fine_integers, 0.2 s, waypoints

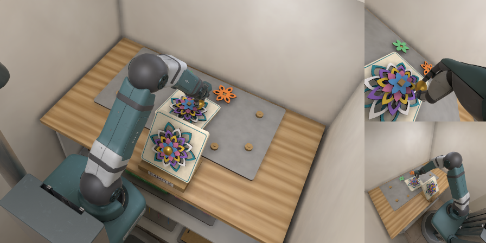R 633 -16 110, 1 0 -100, 100 -5 1, 16, tips 15 24 124, 15 66 125, 7 44 63. Base. Camera -218 -365 1209, 53 26 -81, 52 -85 7
63348,-1621,11020,22694,21564,101,1595,1546,2422,12405,1544,6603,12536,687,4431,6329,0,0,0

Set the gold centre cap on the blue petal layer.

62699,1786,10870,22104,22227,52,64,1565,3482,12149,1630,5617,12280,686,4389,6374,-2,0,4
